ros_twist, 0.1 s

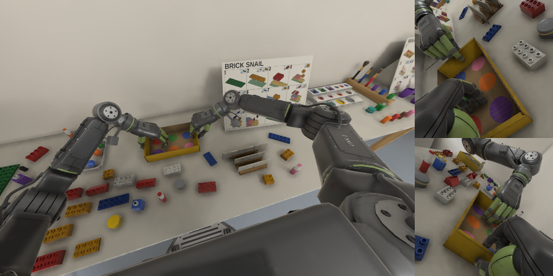R 490 -77 30, 1 28 -96, 1 96 28, 0, tips 16 39 122, 16 63 125, 6 44 66, -10 42 59, -21 40 53. L 492 111 18, 1 7 -100, 1 100 7, 63, tips 15 -5 124, 22 -81 124, 4 -84 124, -13 -80 122, -28 -81 109. Base. Head -15 51. Camera 93 -20 514, 60 -16 -78, -26 -97 0

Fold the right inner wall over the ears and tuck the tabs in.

right_twist: {linear: {x: -0.012, y: -0.008, z: -0.042}, angular: {x: 0.00, y: 0.00, z: 0.00}}
right_gripper: {position: 0.000}
right_thumb: {thumb_x: 0.000, thumb_y: 0.000, thumb_z: 0.000}
right_index: {index_x: 0.000, index_y: 0.000, index_z: 0.000}
right_middle: {middle_x: 0.000, middle_y: 0.000, middle_z: 0.000}
right_ring: {ring_x: 0.000, ring_y: 0.000, ring_z: 0.000}
right_little: {little_x: -0.005, little_y: 0.002, little_z: -0.012}
left_twist: {linear: {x: -0.004, y: 0.002, z: 0.002}, angular: {x: 0.00, y: 0.00, z: 0.00}}
left_gripper: {position: 0.062}
left_thumb: {thumb_x: 0.000, thumb_y: 0.000, thumb_z: 0.000}
left_index: {index_x: 0.000, index_y: 0.000, index_z: 0.000}
left_middle: {middle_x: 0.000, middle_y: 0.000, middle_z: 0.000}
left_ring: {ring_x: 0.000, ring_y: 0.000, ring_z: 0.000}
left_little: {little_x: 0.000, little_y: 0.000, little_z: 0.000}
cmd_vel: {linear: {x: 0.000, y: 0.000}, angular: {z: 0.00}}
head: {pan: 0.00, tilt: 0.00}
